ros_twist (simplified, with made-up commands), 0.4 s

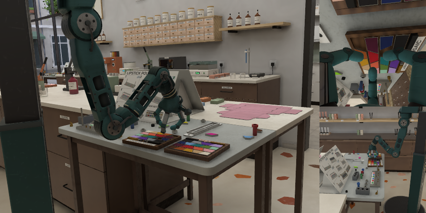R 394 110 51, -13 28 -95, -99 6 15, 36, tips 0 -29 137, 27 16 139, -16 9 133. Base. Camera -48 -967 362, 36 92 -18, 93 -37 -5

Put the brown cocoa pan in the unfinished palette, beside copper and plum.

twist: {linear: {x: 0.002, y: 0.000, z: 0.071}, angular: {x: 0.00, y: 0.00, z: 0.00}}
gripper: {position: 0.037}
thumb: {thumb_x: 0.000, thumb_y: 0.003, thumb_z: 0.000}
index: {index_x: -0.006, index_y: -0.005, index_z: -0.004}
middle: {middle_x: -0.011, middle_y: 0.004, middle_z: 0.006}
cmd_vel: {linear: {x: 0.000, y: 0.000}, angular: {z: 0.000}}
